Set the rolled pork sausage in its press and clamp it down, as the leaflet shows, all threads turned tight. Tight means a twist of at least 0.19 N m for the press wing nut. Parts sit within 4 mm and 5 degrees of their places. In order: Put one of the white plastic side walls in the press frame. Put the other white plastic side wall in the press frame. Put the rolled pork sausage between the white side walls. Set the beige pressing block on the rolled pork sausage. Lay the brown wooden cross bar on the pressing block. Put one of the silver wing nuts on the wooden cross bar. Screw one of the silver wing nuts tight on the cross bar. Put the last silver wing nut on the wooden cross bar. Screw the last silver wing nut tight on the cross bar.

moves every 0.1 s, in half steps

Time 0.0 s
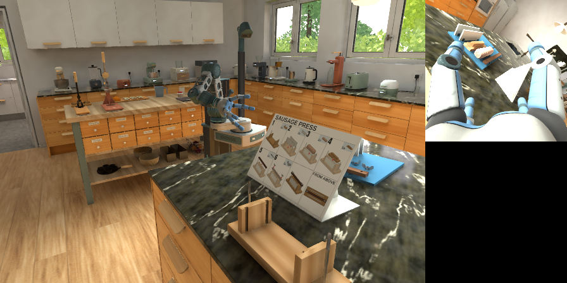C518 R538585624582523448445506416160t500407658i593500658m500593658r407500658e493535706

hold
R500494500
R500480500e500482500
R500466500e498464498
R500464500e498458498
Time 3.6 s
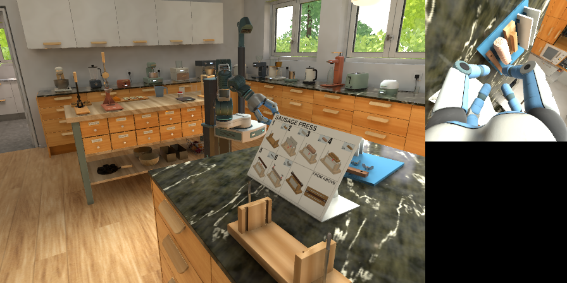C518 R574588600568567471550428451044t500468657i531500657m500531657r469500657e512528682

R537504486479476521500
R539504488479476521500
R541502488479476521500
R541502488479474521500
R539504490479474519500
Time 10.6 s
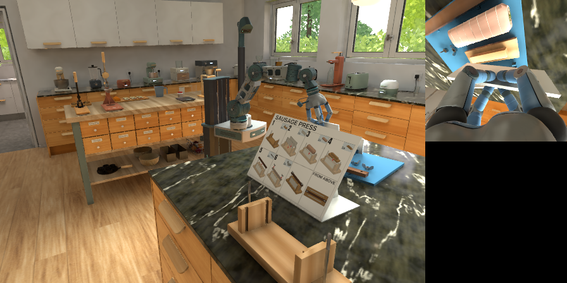C518 R635598609530593480541506591010t500485655i515500655m500514655r485500655e562536667

R398484501499536486500
R396488497501536486500
R396492493499536486500
R396492491499536488500
R394494489498536490500
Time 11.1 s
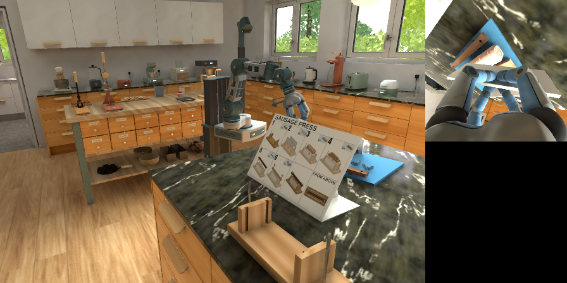C518 R608595608533588467569501572010t500485655i515500655m500514655r485500655e538528679

R394496487500536490500
R395498483502536492500
R393500481504538494500
R393502479506538494500
R393502477504538494500
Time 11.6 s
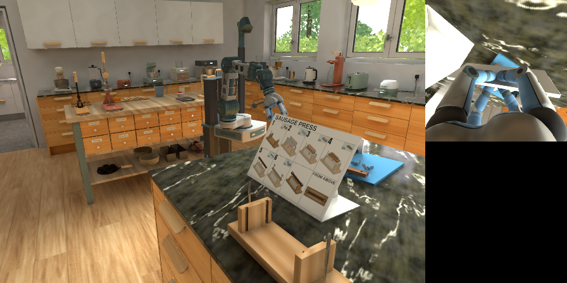C518 R579595603527587459589493545010t500485655i515500655m500514655r485500655e524526689

R393504473504538494500
R395506471504538494500
R395508469502538494500
R395510469502538494500
R397514467502538494500e478506497
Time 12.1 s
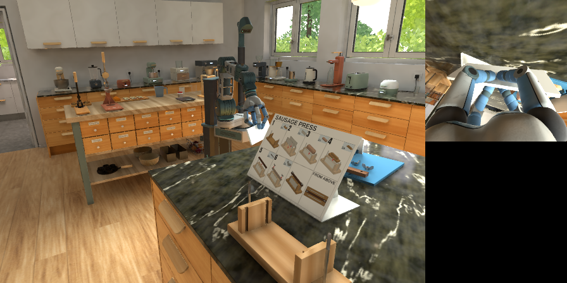C518 R551597595517587454598487511010t500485655i515500655m500514655r485500655e517526692

R400516463500540494500
R402518459500538492500
R408518460498536492500
R428518465498528494500
R453512476498520496500
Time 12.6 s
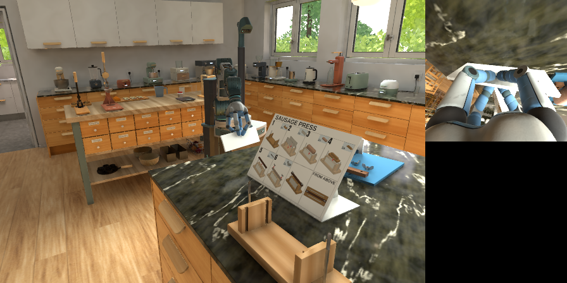C518 R528602586508586450596480482010t500485655i515500655m500514655r485500655e513527688

R476506489
R492500498500504500500
hold
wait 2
R500500500
R496500500 B500500501
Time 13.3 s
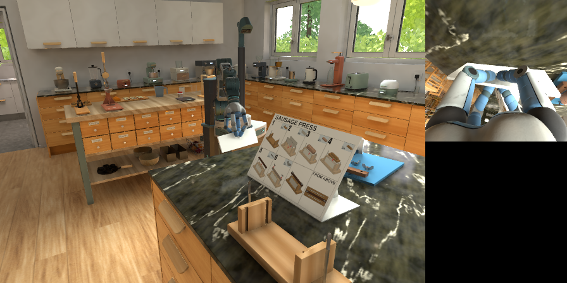C518 R526603585507586450596480479010t500485655i515500655m500514655r485500655e513528687

B500500503
R496498502500502500500 B500500505
R496498502 B501500506
R492500502 B501500508
R486500501500502500500 B501500509
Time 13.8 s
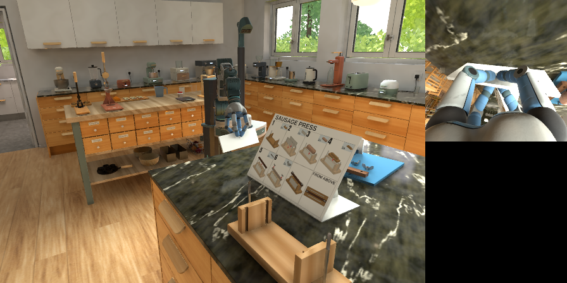C518 R528603584507586450596480479010t500485655i515500655m500514655r485500655e514528686

R482498503500504500500 B501500510
R480498503 B501500511
R478500501500504500500m501472482 B501500513
R474500501500504500500m501472482 B501500514
R472498503500506500500m501473482 B501500515
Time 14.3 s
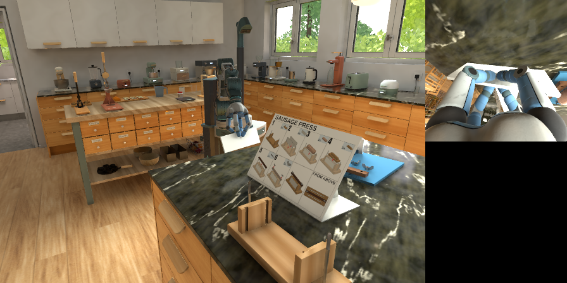C518 R530603584508586450596480481010t500485655i515500655m500514655r485500655e515528686

R468498505500506500500m501473482 B501500516
R464498502500506500500m501472482 B501500517
R462500502498506500500m501472482 B502500518
R460500502498508500500m501472482 B502500519
R458498502500508502500m501472481 B502500520
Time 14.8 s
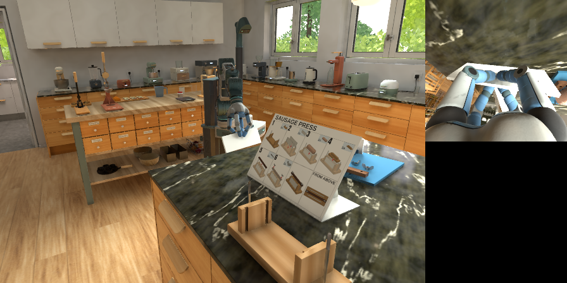C518 R531603585508586450596480481010t500485655i515500655m500514655r485500655e517527686

R454498504500508500500m501472481 B501500521
R452498502500508500500m502472481 B502500522
R450498504500508500500m502472481 B502500522
R450500502500510500500m502472481 B502500522
R448500504500510500500m502472481 B502500523
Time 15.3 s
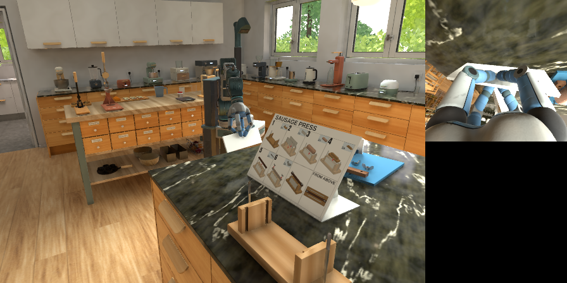C518 R532603584508586450596480482010t500485655i515500655m500514655r485500655e519527686

R446500504500510500500m502472481e478502507 B502500524
R446500504500510500500m502472481 B502500525
R444498503500510500500m502472481 B502500525
R444498503500510500500m502472481 B502500524
R442500503500510500500m502472481 B502500524
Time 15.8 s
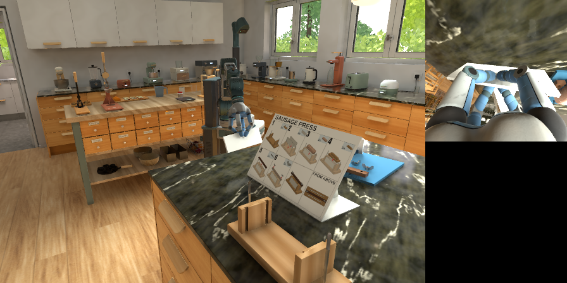C518 R533603584509586450596480482010t500485655i515500655m500514655r485500655e520527686

R440500505500510500500m502472481 B502500525
R440498503500510502500t500517490m502472481 B502500525
R442498503500510502500m502472481 B502500524
R442498503500510500500m502472481 B502500524
R442500503500510500500m502472481 B502500524
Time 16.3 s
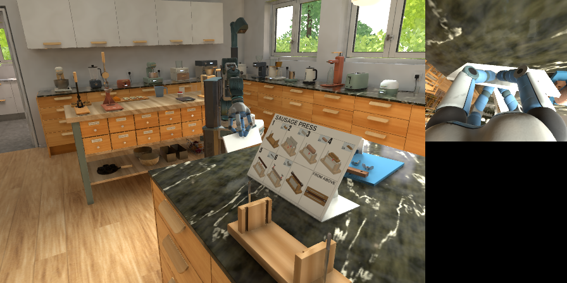C518 R532603585508586450596480482010t500485656i515500655m500514655r485500655e522527687

R442500503500510500500m502472481 B502500524
R444500503500510500500m502472481 B502500523
R444498503500510500500m502472481 B502500522
R446498504500510500500m502472481 B502500522
R448498504500510500500m502472481 B502500521
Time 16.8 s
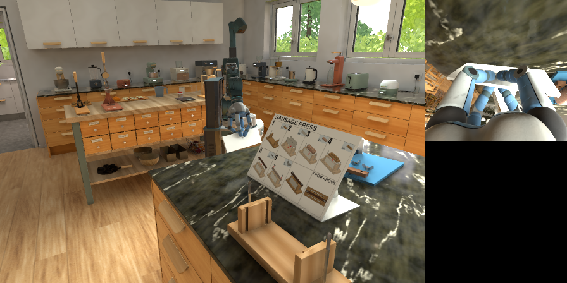C518 R532603584508586450596480482010t500485656i515500655m500514655r485500655e523527687

R448500504500510500500m502472481 B502500520
R450500502500510500500m502472481 B502500519
R452500502500508500500m502472481 B501500519
R454498502500508500500m502472481 B501500518
R456498504500508500500m502472481e482502507 B501500516
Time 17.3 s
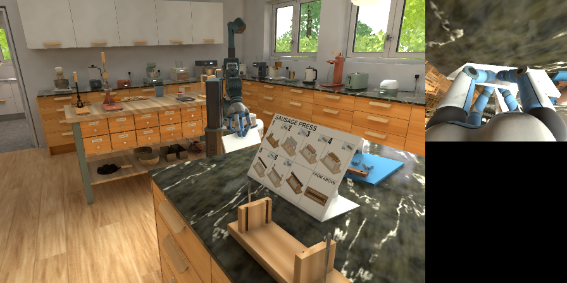C518 R530603584508586450596480481010t500485656i515500655m500514655r485500655e524527687

R460498504500508500500m502472481 B502500515
R460500504500506500500m502472481 B502500514
R464498502498506500500m502472481 B501500513
R468498501500506500500m502472481 B500500512
R468498503500506500500m502472481 B501500510
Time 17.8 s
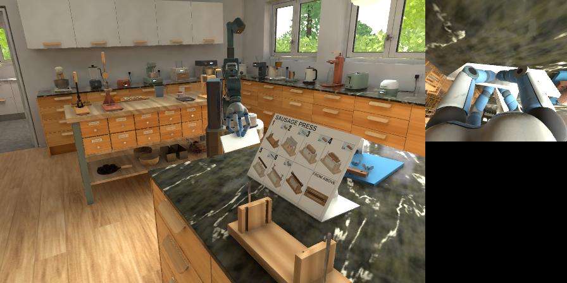C518 R529602585508586450596480480010t500485656i515500655m500514655r485500655e524528687

R472500501500506502500t501517490m502472481 B501500509
R476500503t501517490m502472481 B501500508
R480498503500504500500t501517490m502472481 B500500506
R482498501t501517490m502472481 B500500504
R484498501500504500500t501517490m502472481 B500500503
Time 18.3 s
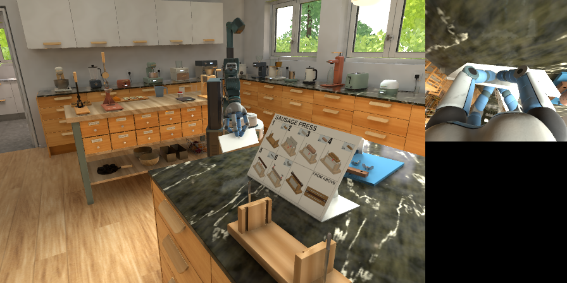C518 R527602585507586450596480479010t500485656i515500655m500514655r485500655e524528687

R488500501t501517490m502472481
R492500502t501517490m502472481
R494500500t501517490m502472481
R496498500t501517490m502472481
R496498500t501517490m503472480
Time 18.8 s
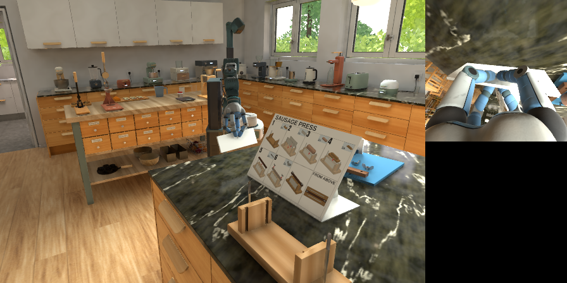C518 R526603585506586450596480478010t500485656i515500655m500514655r485500655e524528687

Rt501517490m503472480
Rt501517490m503472480
Rt501517490m503472481
Rt501517490m503472481
Rt501517490m503472481
Rt501517490m503472481
Rt501517490m503472481
Rt501517490m503472480 B499500501
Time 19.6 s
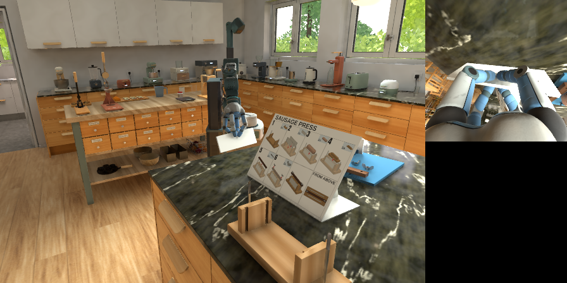C518 R525603585506586450596480478010t500485656i515500655m500514655r485500655e524528687

Rt501517490m503472480 B496500503
Rt501517490m503472480 B492500506
Rt501517490m503472480 B489500509
Rt501517490m503472480 B486500512
Rt501517490m503472480 B482500515
